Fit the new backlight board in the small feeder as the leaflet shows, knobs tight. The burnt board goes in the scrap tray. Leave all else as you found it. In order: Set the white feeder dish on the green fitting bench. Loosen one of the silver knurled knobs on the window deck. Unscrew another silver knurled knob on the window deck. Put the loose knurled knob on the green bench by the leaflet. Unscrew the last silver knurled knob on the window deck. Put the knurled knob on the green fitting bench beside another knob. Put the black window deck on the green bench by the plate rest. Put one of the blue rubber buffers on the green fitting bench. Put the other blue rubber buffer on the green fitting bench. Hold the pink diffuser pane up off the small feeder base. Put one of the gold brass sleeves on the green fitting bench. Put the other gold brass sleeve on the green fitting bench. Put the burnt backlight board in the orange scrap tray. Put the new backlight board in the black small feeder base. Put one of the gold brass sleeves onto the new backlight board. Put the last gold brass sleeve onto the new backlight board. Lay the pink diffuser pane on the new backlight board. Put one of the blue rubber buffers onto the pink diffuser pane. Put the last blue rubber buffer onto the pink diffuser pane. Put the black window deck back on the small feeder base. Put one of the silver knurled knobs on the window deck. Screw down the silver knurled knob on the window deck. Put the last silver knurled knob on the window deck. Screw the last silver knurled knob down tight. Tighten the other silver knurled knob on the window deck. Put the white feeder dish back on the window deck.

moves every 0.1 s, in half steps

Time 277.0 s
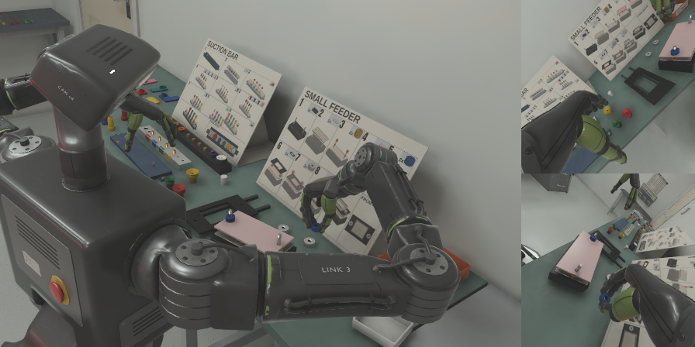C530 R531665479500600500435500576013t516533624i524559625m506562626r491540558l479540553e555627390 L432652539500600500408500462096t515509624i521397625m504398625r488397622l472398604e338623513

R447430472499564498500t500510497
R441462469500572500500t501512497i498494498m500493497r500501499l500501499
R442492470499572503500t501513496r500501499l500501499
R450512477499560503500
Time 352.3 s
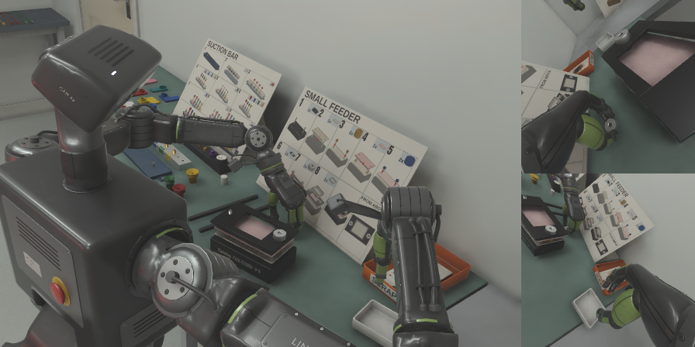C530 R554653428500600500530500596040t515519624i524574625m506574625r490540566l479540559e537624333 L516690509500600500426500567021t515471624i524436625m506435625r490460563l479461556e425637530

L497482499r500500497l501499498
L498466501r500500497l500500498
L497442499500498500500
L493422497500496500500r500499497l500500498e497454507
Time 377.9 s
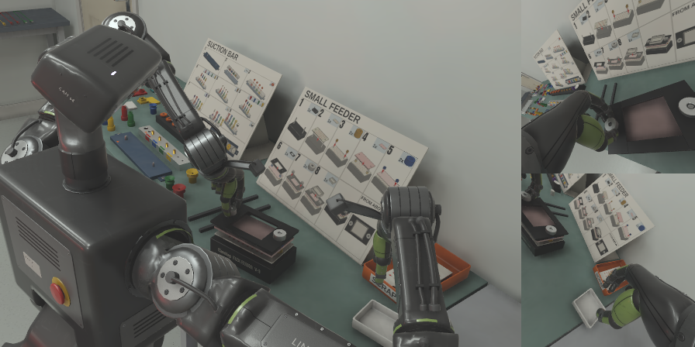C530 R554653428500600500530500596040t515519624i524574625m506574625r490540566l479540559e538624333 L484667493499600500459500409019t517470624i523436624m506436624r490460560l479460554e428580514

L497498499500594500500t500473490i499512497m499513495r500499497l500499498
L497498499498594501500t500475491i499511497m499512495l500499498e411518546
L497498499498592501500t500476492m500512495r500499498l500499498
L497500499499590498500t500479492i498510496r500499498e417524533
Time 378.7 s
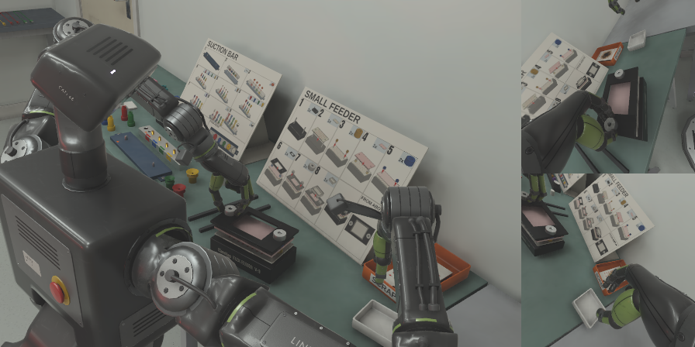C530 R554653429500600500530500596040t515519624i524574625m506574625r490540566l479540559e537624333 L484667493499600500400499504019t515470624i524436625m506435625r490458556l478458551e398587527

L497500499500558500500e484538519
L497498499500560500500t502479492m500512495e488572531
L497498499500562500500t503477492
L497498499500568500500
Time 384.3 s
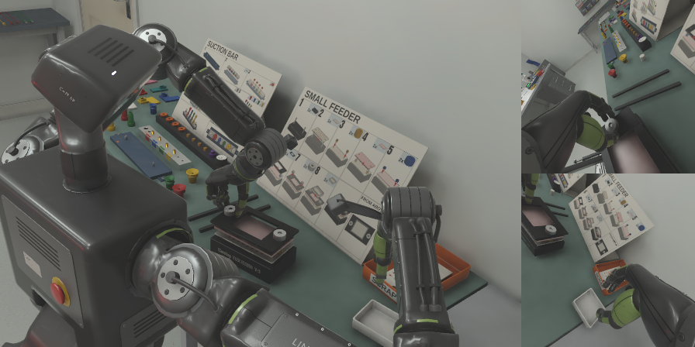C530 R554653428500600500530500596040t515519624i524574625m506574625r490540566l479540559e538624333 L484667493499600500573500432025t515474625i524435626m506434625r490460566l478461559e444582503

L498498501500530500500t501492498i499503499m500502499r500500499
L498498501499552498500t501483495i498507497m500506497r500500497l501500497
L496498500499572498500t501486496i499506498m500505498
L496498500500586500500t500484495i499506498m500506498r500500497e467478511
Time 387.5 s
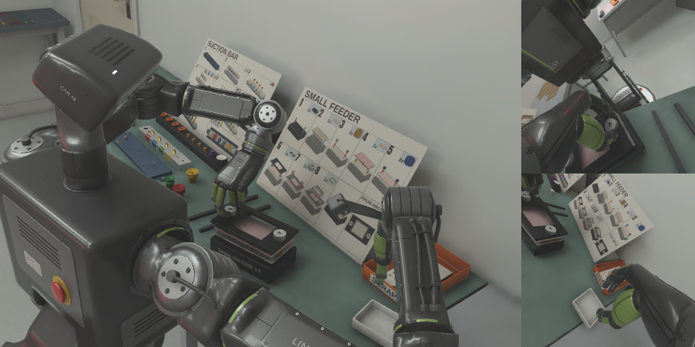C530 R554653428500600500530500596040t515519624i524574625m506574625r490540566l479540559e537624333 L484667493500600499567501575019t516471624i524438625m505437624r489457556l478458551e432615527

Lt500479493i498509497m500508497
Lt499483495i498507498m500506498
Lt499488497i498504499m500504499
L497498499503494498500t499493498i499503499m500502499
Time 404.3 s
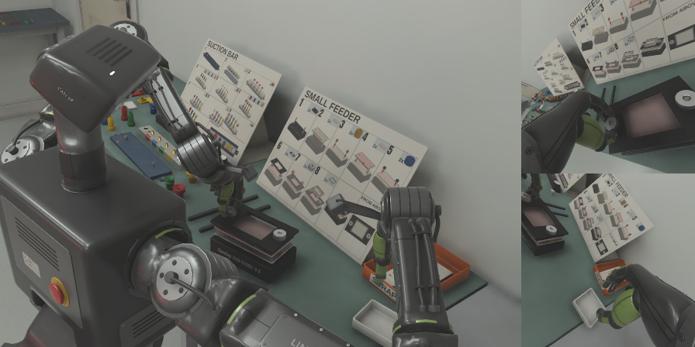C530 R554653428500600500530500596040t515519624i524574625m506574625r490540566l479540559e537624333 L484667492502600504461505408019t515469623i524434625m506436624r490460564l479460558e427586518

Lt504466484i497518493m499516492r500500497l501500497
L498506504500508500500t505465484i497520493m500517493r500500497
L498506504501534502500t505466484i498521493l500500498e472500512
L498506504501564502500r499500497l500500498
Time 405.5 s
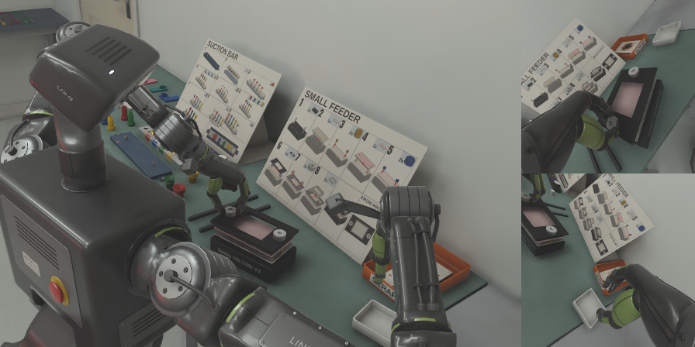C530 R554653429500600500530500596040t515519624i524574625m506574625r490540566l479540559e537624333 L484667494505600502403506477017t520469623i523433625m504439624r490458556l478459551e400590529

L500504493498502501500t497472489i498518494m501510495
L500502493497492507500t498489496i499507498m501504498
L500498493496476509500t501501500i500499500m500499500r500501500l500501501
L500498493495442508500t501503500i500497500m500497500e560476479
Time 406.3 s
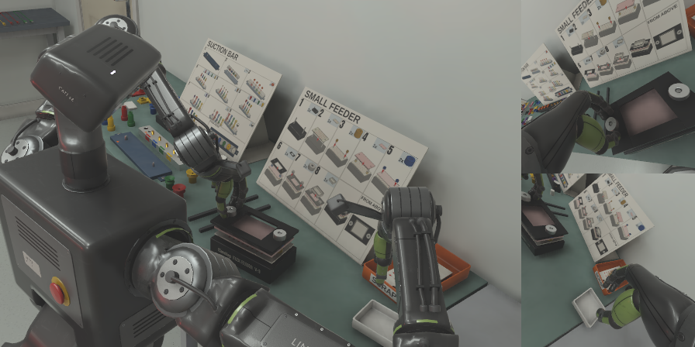C530 R554653428500600500530500596040t515519624i524574625m506574625r490540566l479540559e537624333 L484667492500600500455500411036t518478624i524427625m505428625r490460560l478460554e422583519

L497500499503468501500l501501505
L497498502t498500500r500500504
L497498502500500500500l500500504
Lr500500502
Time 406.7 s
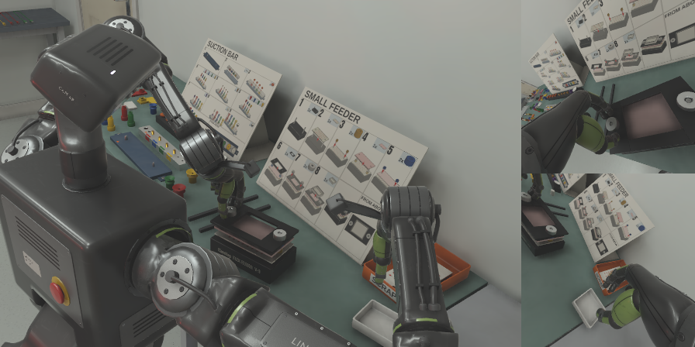C530 R554653428500600500530500596040t515519624i524574625m506574625r490540566l479540559e538624333 L484667493500600500462500408036t516478624i524428625m506428625r490460565l479461559e426583517

Lt499497500i500503500m500504500
L500502500503500498500t500493500i500507500m500507500
L500504500510500496500t501487498i499506499m500506498r500499499l500500499
L497506499508502497500t500494500i500505500m500505500r500499500l501500500
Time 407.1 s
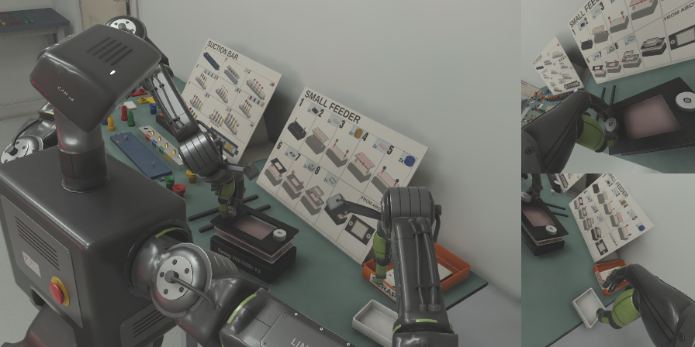C530 R554653428500600500530500596040t515519624i524574625m506574625r490540566l479540559e537624333 L484667492501600504461504408023t515472624i523434625m506434624r490460565l479461559e427583517

L497508502i500504500m500504500
Lt501494499i500503499m500503499
L498508504t502479493i499510497m500509496r500500497l500500498
L497508502502502499500t504465485i498516494m500515493e506498494
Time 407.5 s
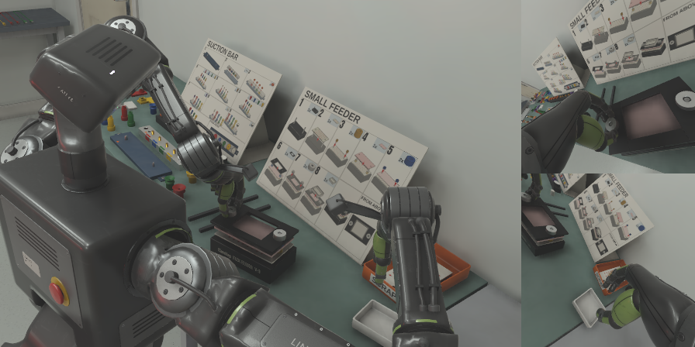C530 R554653428500600500530500596040t515519624i524574625m506574625r490540566l479540559e537624333 L484667492502600504461504408020t516471624i524435625m506436624r490459564l479461558e427583517

L498508504502506499500t504464483i497518493m499516492l500500497
L499506503501532502500t504463483i497520493m499517492r500500497l501500497
L499506503501562502500
L498506504500580500500t502465484r500500497l500500498e424514537
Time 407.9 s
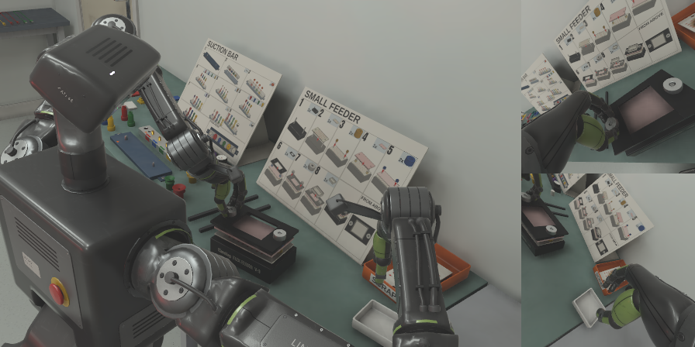C530 R554653428500600500530500596040t515519624i524574625m506574625r490540566l479540559e538624333 L484667493503600504435505424018t521469623i523435625m505438624r491460561l479461555e421583520

L498506501500584500500t499465483r499500497l500500498
L502506499500586500500
L501506497500584500500t495465484i497522492m501514494r500499497l500499498e423520524
L501504497499558498500
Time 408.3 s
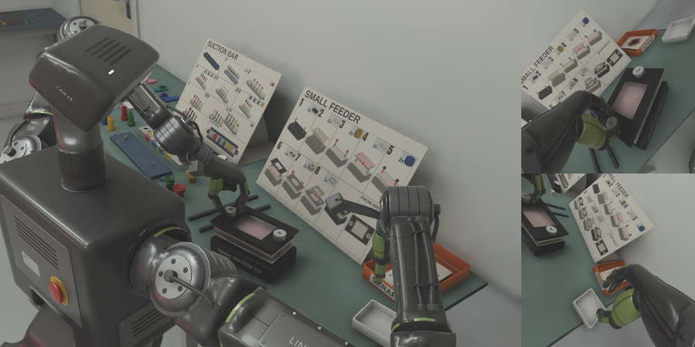C530 R553653429500600500530500596040t515519624i524574625m506574625r490540566l479540559e537624333 L484667494505600502404505472016t524468623i524434625m505439624r490459558l479460553e403586526

L501504494499526498500t491466484m501513494l500499498
hold
Lt490466484r499499499l500499499
Lt491470487i497519493m501512494
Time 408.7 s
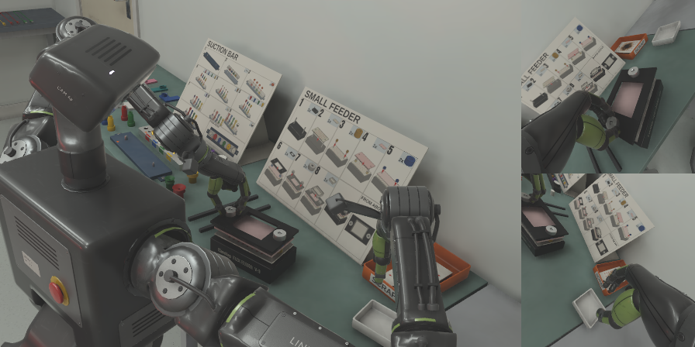C530 R554653428500600500530500596040t515519624i524574625m506574625r490540566l479540559e537624333 L484667494505600502403505477017t523468623i524434625m505439624r490458556l478459551e400587527

L501502494498492504500t495487496i499508498m501505498r500499500
L501498494496476509500t501501500i500499500m500499500r501501501l500501500
L501498494496444509500t501502500i500497500m500497500e558474476
L500498496498412504500t501503500i500495500m500496500
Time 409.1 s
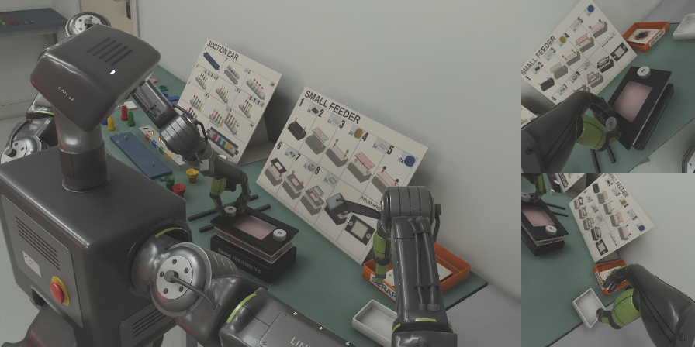C530 R554653428500600500530500596040t515519624i524574625m506574625r490540566l479540559e537624333 L484667493500600500414500449023t523471624i524432625m505436624r491459557l478460551e407584524

L501498497500392500500t498507500i500492500m500492500r500501502l501501502e605472454
L500498500500390500500t494508501i499496500m501491501r499499504l501501505
L498498501502424499500t494505501m501494501r499500505
L497500502502468499500t495502501m501498501e530492479
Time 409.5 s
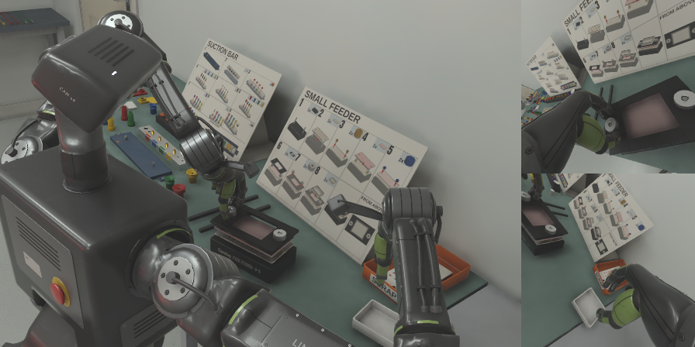C530 R554653428500600500530500596040t515519624i524574625m506574625r490540566l479540559e537624333 L484667493500600500461500408037t518479624i524427625m506427625r490459562l479461556e425580515

Lt497500500l500500503
L496498500r500500502
Lt498495500i500504500m501503500r500500504l500500503
L499502498503500498500t499488500i500512500m500512500
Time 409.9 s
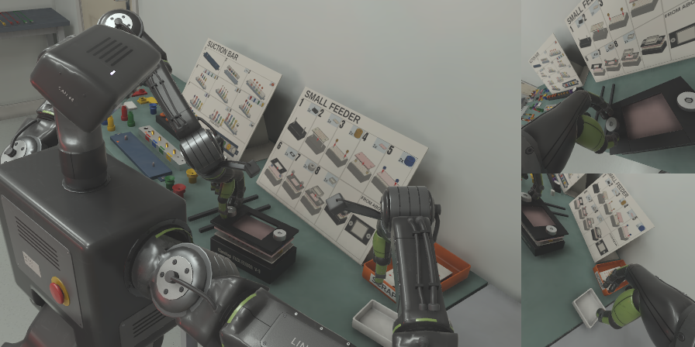C530 R554653428500600500530500596040t515519624i524574625m506574625r490540566l479540559e538624333 L484667493500600500462500408032t515476625i524430626m506429625r490459565l478461559e426579514

L497504499510502496500t500497500i500502500m500502500
L496506500508502497500t502484496i499507498m500508497r500500498l500500499
Lt503471489i498514495m500513494r500500497l501500497
Lt505461482i498520493m499519492r500500497
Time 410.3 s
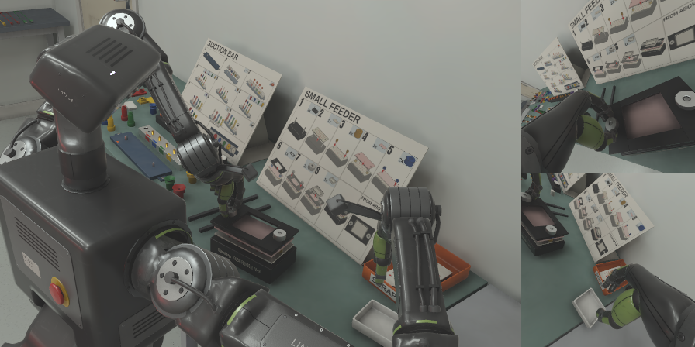C530 R554653428500600500530500596040t515519624i524574625m506574625r490540566l479540559e537624333 L484667492502600504461504408021t515470624i523434625m506435624r490459564l479461558e428579513

L498506504502502499500r500500497l501499497
Li497519493r500500497
L498506504501506502500r500500497l500500498
L498506504501532502500i497520493r500500497l500500498
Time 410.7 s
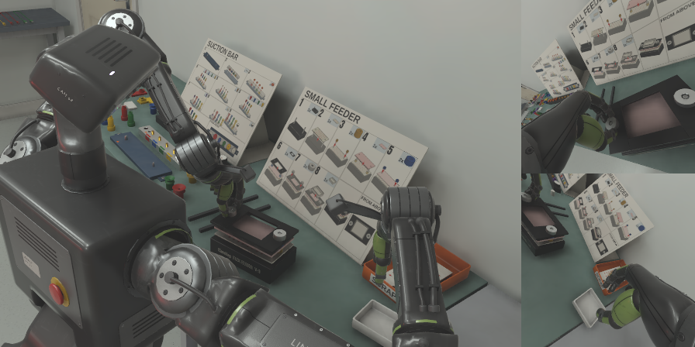C530 R554653428500600500530500596040t515519624i524574625m506574625r490540566l479540559e537624333 L484667492502600505456505410018t516469623i524434625m505437624r490460560l479460555e427579513

L498506504500562500500
L499506503500578500500t503465483r500499497l500499498e425514542
L499506503500584500500
L500506500500586500500t497466484m501514494l500499498e418520534
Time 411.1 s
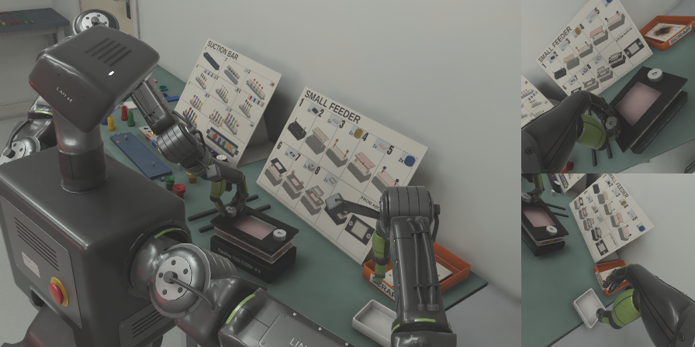C530 R553653428500600500529500596040t515519624i524574625m506574625r490540566l479540559e538625333 L483667493504600503415505447016t524468623i525434625m504440623r490459557l478459552e412581521

L501504497500584500500e425524530
L501504494500558500500t491466484i496522492m501511494r500499499l500499499
L500504493499528498500
Lt488467484m501510495r499499499
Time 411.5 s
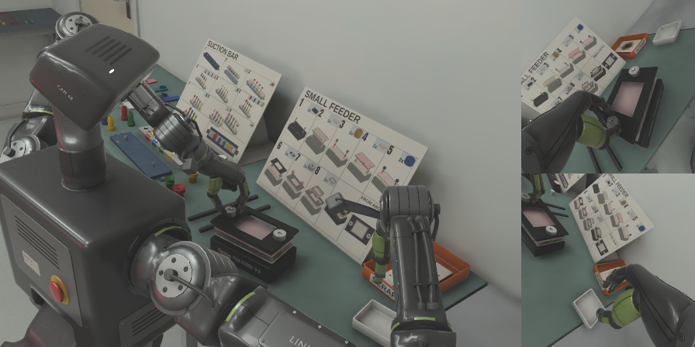C530 R553653429500600500530500596040t515519624i524574625m506574625r490540566l479540559e537624333 L483667494505600502403506477015t527467623i525433626m504441623r490458556l478458551e401584525

Lt486467484i496523491r499499499
L501504490498502501500t491471487i497520493m501508496
L501502490499492506500t494488496i499508498m501503498
L502498492496478509500t500501500i501499500m500499500r501501500
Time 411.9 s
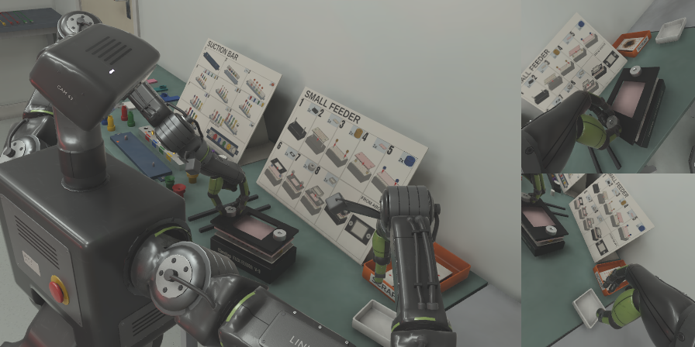C530 R554653429500600500530500596040t515519624i524574625m506574625r490540566l479540559e537624333 L483667494503600502404503471016t526468623i524433626m504440623r490457556l478458551e402583525

L502496492495448508500t500503500i500497500m500497500
L500498493498412504500t501504500i500495500m500496500e583476467
L500498496500392500500t496508501i500493500m500490501r500502502l501502502e603472450
L502498499502390499500t492508501i500496500m501490501r500501506l500501503
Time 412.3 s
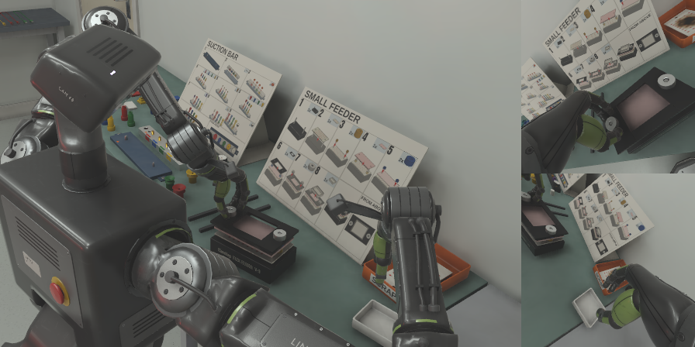C530 R554653428500600500530500596040t515519624i524574625m506574625r490540566l479540559e537624333 L484667493500600500433500426027t526473623i525428626m504434624r491459556l478459551e418579518

L498498501502426499500t491506501i499500500m502492501r500501505l500502506e569488460
L496498500500468500500m502498501l500501504
L495498503t496501501r500500502
Lt498500500l500500502
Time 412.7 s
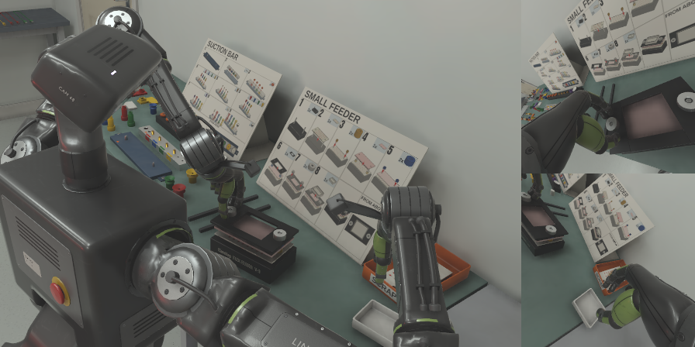C530 R554653428500600500530500596040t515519624i524574625m506574625r490540566l479540559e538624333 L484667493500600500462500407036t516479625i524428626m506427626r491460562l478460557e426577513

Lr500500502
Lt499500500r499500502
Ll501500501
L499500498502500499500t499491500i500510500m500510500r500500502l501500502
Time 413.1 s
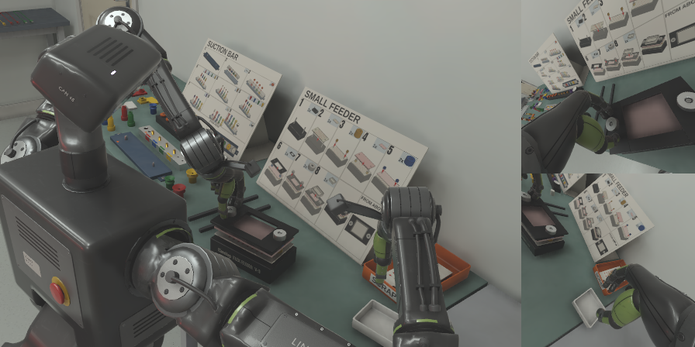C530 R554653428500600500530500596040t515519624i524574625m506574625r490540566l479540559e537624333 L484667493500600500462500407036t515479625i524428626m506428626r490460564l478461559e426577513

L499504498507502496500t500493499i500504499m500504499l501500501e513508499
L501506497510502496500t502479494i499511497m499510496r500500499l500500498e517514501
Lt504466487i498517494m499516493r500500497
L499506503502502499500t505463483i498520493m499519492l501500497e507516507
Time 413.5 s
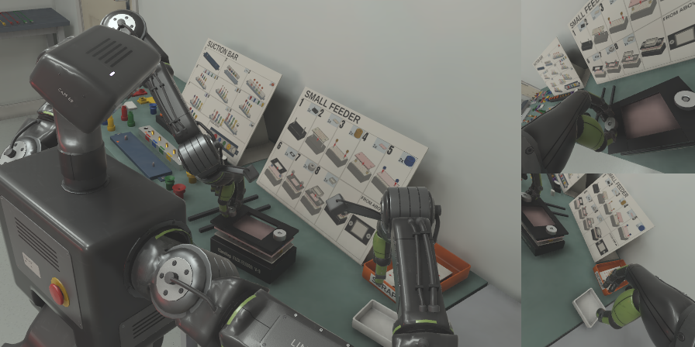C530 R554653428500600500530500596040t515519624i524574625m506574625r490540566l479540559e537624333 L484667492502600504461505408019t515469623i524435624m506435624r490460563l478460557e428579513

Lt505465485r500500497l501499498e504514510
Lt504465484i497518494r500500497l501499498
L499506503503504501500t504465484l500500498
L499506503503518501500r500500497l500500498
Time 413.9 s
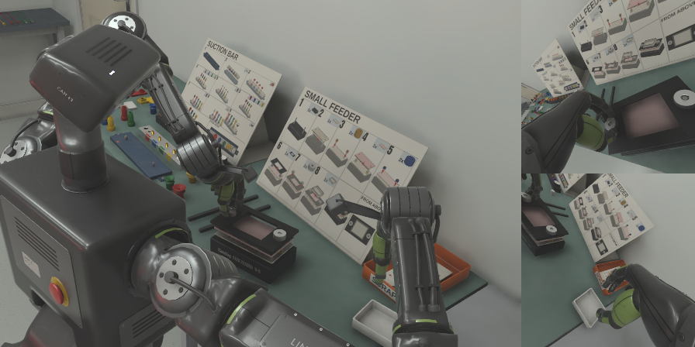C530 R554653428500600500530500596040t515519624i524574625m506574625r490540566l479540559e537624333 L484667492502600505460505409018t515469623i524436625m505436624r490460560l479460555e428580514

L499506503500546500500
L499506503498572501500i497519493r500499497l500499498
L501506502500584500500e419516540
L502506499500586500500t497465484m501514494l500499498
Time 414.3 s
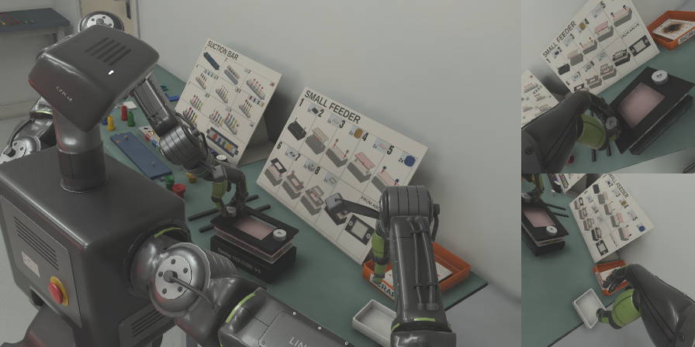C530 R553653429500600500529500596040t515519624i524574625m506574625r490540566l479540559e538624333 L484667493504600503420505440016t525468623i524434625m504440623r490459557l478459552e415582521

L502506496500586500500t493466484i497521492m501512494r499499499e418522532
L503504493499576498500t488467485
L506504491499546498500t485468484i496523491m502509495r500498499
hold
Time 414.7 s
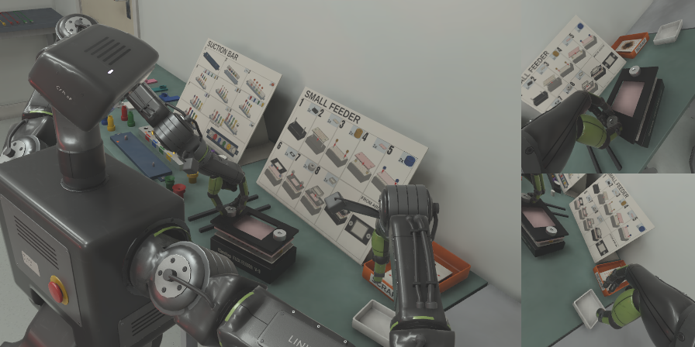C530 R553653429500600500530500596040t515519624i524574625m506574625r490540566l479540559e537625333 L483668494505600501403505476012t530466622i523433625m504444623r490458556l478458551e401585526

Lt491469485i497521493m502508495
L506504487
L505502490
L503498493
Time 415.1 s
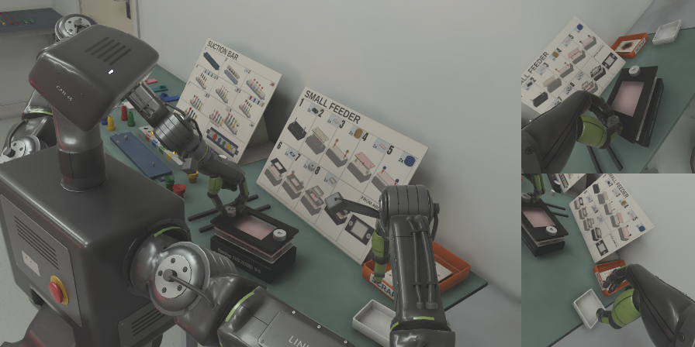C530 R553653429500600500530500596040t515519624i524574625m506574625r490540566l479540559e537625333 L483668494505600502403505477012t531466622i523433625m505444623r490457556l478458551e401585526

L501494497
hold
Lt489471487i498520493m501507495
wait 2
Lt493482493i498512496m500504497
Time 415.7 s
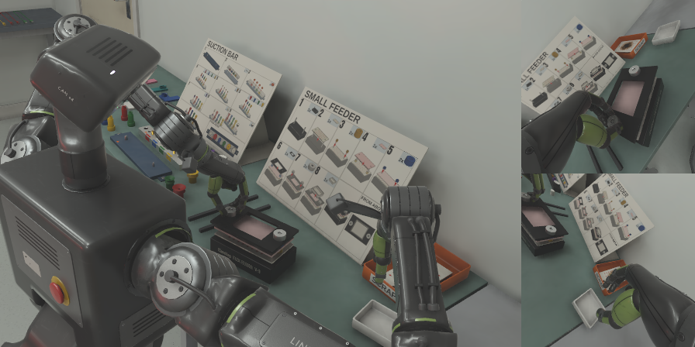C530 R554653429500600500530500596040t515519624i524574625m506574625r490540566l479540559e537625333 L483667495505600501403505478012t532466622i524433625m505444623r490457556l478458551e400585526

L502492496t498497499i499502499m500501499
L502488496t500502500i500498500m500498500
L502482496t499504500i500496500m500496500
L501478497t497508501i500492500m500490501r500501501l500501501
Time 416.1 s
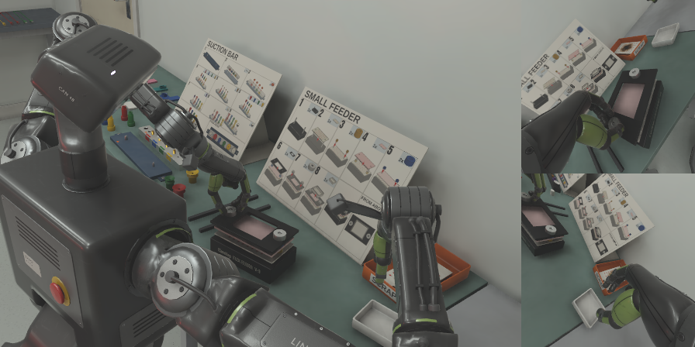C530 R554653428500600500530500596040t515519624i524574625m506574625r490540566l479540559e537624333 L484665494505600501403505478019t532469622i524429625m505440623r490457556l478458551e399584525

L497478499t490512502m501486502r500501502l500501504
L496486500t488510502i500498500r500502506l500501503e495486491
Lt489505501r500501504l501501506
Lt493502500
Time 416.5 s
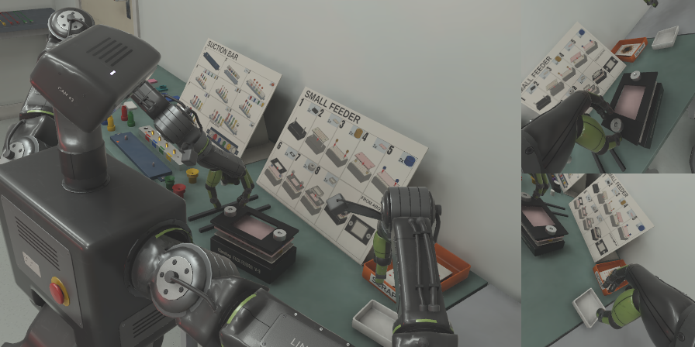C530 R554653428500600500530500596040t515519624i524574625m506574625r490540566l479540559e537624333 L484663494505600501402505478038t519480624i523426625m506427625r490459561l479460557e398582524

Lt496501500m500499500r500502503l501501504
L498498501t497500500r500502503
Lr500501503
L498500501500498500500r499499503
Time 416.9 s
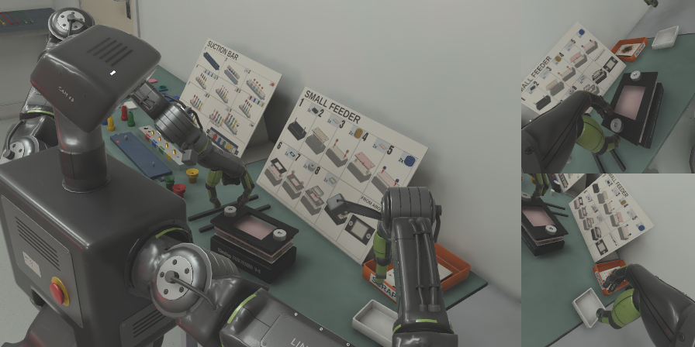C530 R554653428500600500530500596040t515519624i524574625m506574625r490540566l479540559e537624333 L484663494505600501403505478039t515480624i523426625m506427625r491461564l479461559e398582524

L502514499499486506500t500493499i500504499m500503499r499499501
L502526496496468509500t500499500i500501500m500499500r500499501
L502520496497434507500t500490498i500505499m500504499r500499499l500500499e576490482
L501506502499404503500t500502501i500499501m500498501r500500501l500500501e596476462
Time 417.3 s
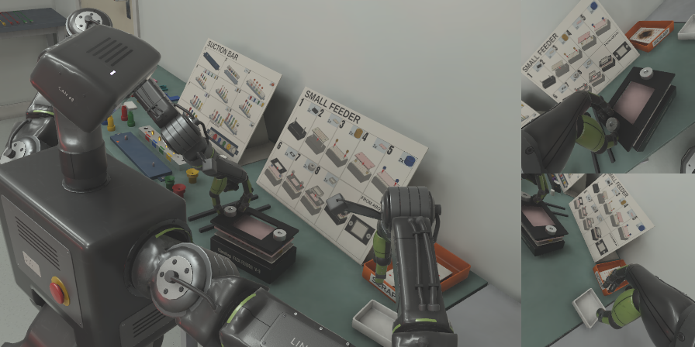C530 R554653428500600500530500596040t515519624i524574625m506574625r490540566l479540559e537625333 L484667493500600500416500446030t515474623i523429625m506429624r490460565l479461559e408581522

L500498500500388500500t500494499i500503500m500503500r500500499l500500499
L498498501502392499500t500505501i500498501m500499501r500500501l500500501e600480445
L498498501503432501500i500499500
Lt501505501
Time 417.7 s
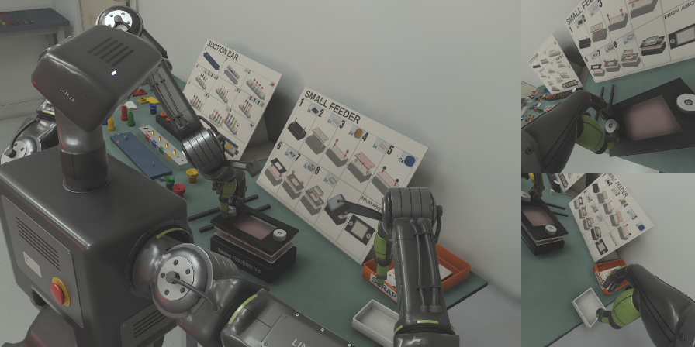C530 R554653428500600500530500596040t515519624i524574625m506574625r490540566l479540559e537624333 L485667493500600500461500408034t515478624i524428626m506428625r490460566l479461560e426577513

L497498502500496500500t500502500
hold
Lt500499500
L497500499502500499500t500494500i500506500m500506500
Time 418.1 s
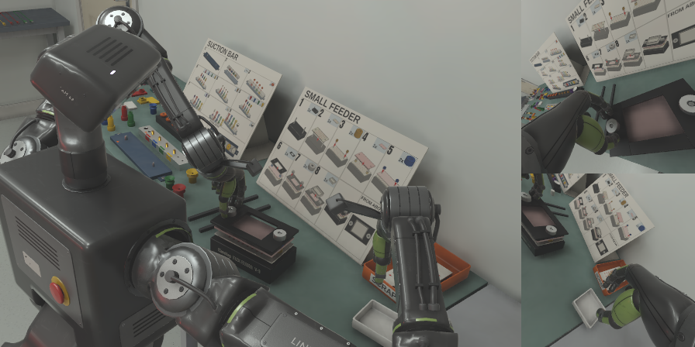C530 R554653428500600500530500596040t515519624i524574625m506574625r490540566l479540559e538624333 L484667493500600500463500407036t515479624i524428625m506428625r490460566l479461560e427577513

L496504498506500499500t500488500i500512500m500511500e511506498
L494508494510502496500t500496500i500502500m500502500l500500499e518512498
Lt502485496i499504498m500504497r500500498l500500498e515516505
Lt503473490i498510496m500509495r500500497l501500497
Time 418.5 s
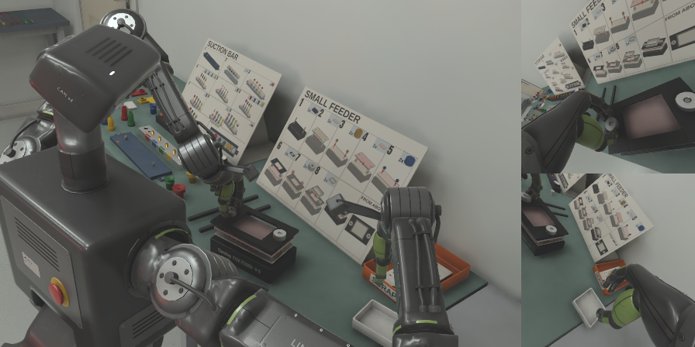C530 R554653428500600500530500596040t515519624i524574625m506574625r490540566l479540559e537624333 L484667492502600504462505407021t515470623i523434625m506435624r490460565l478461559e428579513

L498508504502502499500t504465484i498517494m500516493r500500497e506514506
Lt504468485r500500497l501499497
L499506506500502500500t504466484i498519493m499517493r500500497
L500506504501510502500r500500497l500500498
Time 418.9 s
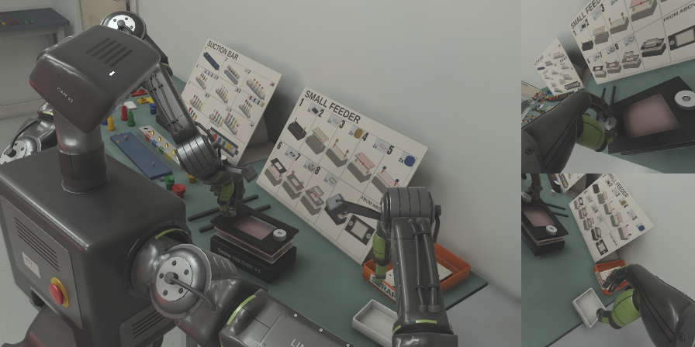C530 R554653428500600500530500596040t515519624i524574625m506574625r490540566l479540559e538624333 L484667492502600504461505408018t516468623i525435625m506436624r490460561l479460555e428580514

L500506504501538502500r500500497l500500498
L498506504500566500500l500500498
L498506504500580500500r500499497l500499498e422514541
L500506500500586500500t498466484i496520493m501514494l500499498
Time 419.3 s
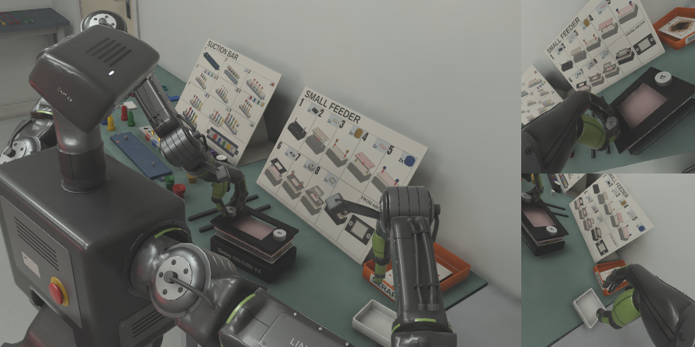C530 R553653429500600500529500596040t515519624i524574625m506574625r490540566l479540559e538624333 L483668493504600504424505436016t525468623i525434625m504440623r490459558l479460553e416581520

L501506497500586500500t494467485m501512495e418520534
L502506496500582500500t490468485m502510495r500499499l500499499
L505506492499554498500t487469485i497523491l500499499
Lt485469485i498524491m502506496r499499499
